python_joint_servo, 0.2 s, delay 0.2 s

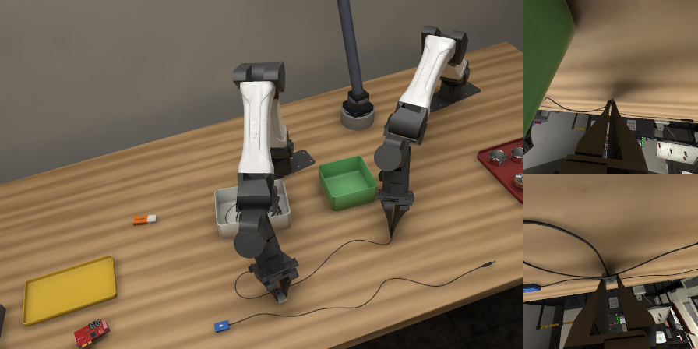R joints -33 14 117 16 71 -26, 420 -487 841, 61 0 -80, 2 100 1, 19. L joints 58 47 69 26 104 17, 394 -172 840, 53 -38 -76, 59 81 0, 5. Camera 910 -663 1738, -66 24 -71, 44 89 -11
right.servo_j([-0.572, 0.243, 2.044, 0.286, 1.236, -0.451])
right.gripper.move(0.019)
left.servo_j([1.007, 0.813, 1.202, 0.449, 1.819, 0.289])
left.gripper.move(0.005)

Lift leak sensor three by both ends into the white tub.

right.servo_j([-0.572, 0.096, 1.899, 0.535, 1.271, -0.416])
right.gripper.move(0.009)
left.servo_j([1.011, 0.659, 1.182, 0.484, 1.786, 0.198])
left.gripper.move(0.000)
